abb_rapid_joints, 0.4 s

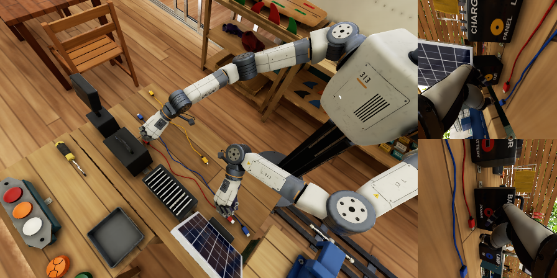R joints 57 27 -54 49 45 -30 -45, 810 -300 62, 53 -45 -72, 63 77 -1, 12, tips 15 28 124, 16 66 125, 6 43 75, -10 40 66, -21 39 60. L joints 75 8 -101 72 35 -106 67, 605 129 74, -18 67 -72, -97 -26 0, 17, tips 15 -24 125, 15 -70 125, 6 -43 75, -10 -40 66, -22 -39 60. Torso joints 765. Base. Camera 779 163 791, -26 -41 -87, -92 38 9
T_ROB_R: MoveAbsJ [57.0,26.9,-54.1,49.0,44.8,-30.4,-45.1], vmax, fine, tool0;
T_ROB_R: g_MoveTo 12.2;
T_ROB_R: Set_thumb [15.5,27.7,124.0];
T_ROB_R: Set_index [15.5,66.4,125.5];
T_ROB_R: Set_middle [6.1,43.5,74.6];
T_ROB_R: Set_ring [-10.1,40.2,66.4];
T_ROB_R: Set_little [-21.4,39.0,60.0];
T_ROB_L: MoveAbsJ [74.8,8.2,-101.1,71.6,34.8,-105.5,66.6], vmax, fine, tool0;
T_ROB_L: g_MoveTo 17.2;
T_ROB_L: Set_thumb [14.6,-24.3,124.5];
T_ROB_L: Set_index [15.1,-69.6,125.2];
T_ROB_L: Set_middle [6.2,-43.5,74.6];
T_ROB_L: Set_ring [-9.9,-40.1,66.3];
T_ROB_L: Set_little [-21.6,-39.2,59.9];
Set_torso [765.3];
Set_base [0.0,0.0,0.0];

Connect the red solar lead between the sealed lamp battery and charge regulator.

T_ROB_R: MoveAbsJ [57.0,26.4,-54.2,47.9,45.1,-29.7,-45.6], vmax, fine, tool0;
T_ROB_R: g_MoveTo 14.1;
T_ROB_R: Set_thumb [15.6,26.4,124.2];
T_ROB_R: Set_index [15.3,67.6,125.6];
T_ROB_R: Set_middle [6.0,43.4,74.6];
T_ROB_R: Set_ring [-10.1,40.2,66.5];
T_ROB_R: Set_little [-20.7,38.6,59.4];
T_ROB_L: MoveAbsJ [73.6,6.8,-102.7,68.0,34.3,-104.6,66.0], vmax, fine, tool0;
T_ROB_L: g_MoveTo 17.9;
T_ROB_L: Set_thumb [14.7,-23.8,124.6];
T_ROB_L: Set_index [15.0,-69.8,126.0];
T_ROB_L: Set_middle [6.2,-43.5,74.7];
T_ROB_L: Set_ring [-10.0,-40.1,66.4];
T_ROB_L: Set_little [-21.4,-39.2,60.2];
Set_torso [764.3];
Set_base [0.0,0.1,0.0];
